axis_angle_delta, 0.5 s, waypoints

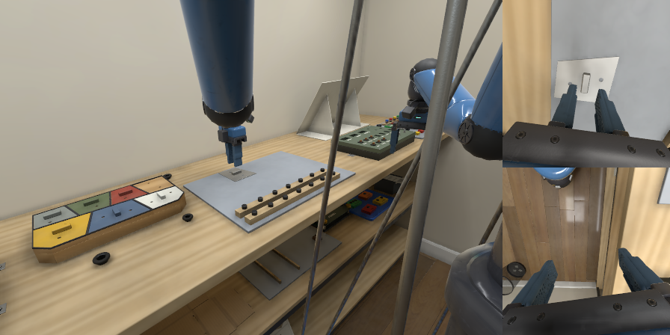R 457 -354 88, 0 0 -100, 74 67 0, 94. L 628 174 60, -1 1 -100, -89 -46 0, 30. Base. Camera -189 230 364, 92 -13 -38, -16 -98 -6

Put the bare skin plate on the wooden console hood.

right position: -0.1 0.1 0.1
left position: 0.3 -0.3 -1.0; rotation: -0.11 -0.15 0.98 2.2
base: 0.0 0.0 0.0
